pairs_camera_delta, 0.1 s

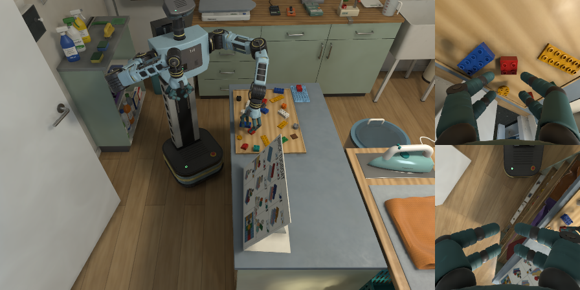R -180 -229 1405, 3 66 75, 86 -39 32, 19, tips 19 -18 109, 19 17 109, -19 17 109, -19 -17 109. L 175 -99 1575, -13 75 64, 64 56 -53, 41, tips 18 28 131, 19 -29 131, -19 -28 131, -19 28 131. Base. Camera 2037, -3 -66 -75

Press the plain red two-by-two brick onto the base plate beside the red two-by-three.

R: position x=+0 y=+0 z=+0 grip=+1 thumb thumb_x=+0 thumb_y=+0 thumb_z=+0 index index_x=+0 index_y=+0 index_z=+0 middle middle_x=+0 middle_y=+0 middle_z=+0 ring ring_x=+0 ring_y=+0 ring_z=+0 | L: position x=+0 y=-1 z=+1 grip=-1 thumb thumb_x=+0 thumb_y=+0 thumb_z=+0 index index_x=+0 index_y=+0 index_z=+0 middle middle_x=+0 middle_y=+0 middle_z=+0 ring ring_x=+0 ring_y=+0 ring_z=+0 | base forward=+0 left=+0 turn_left=+0.0
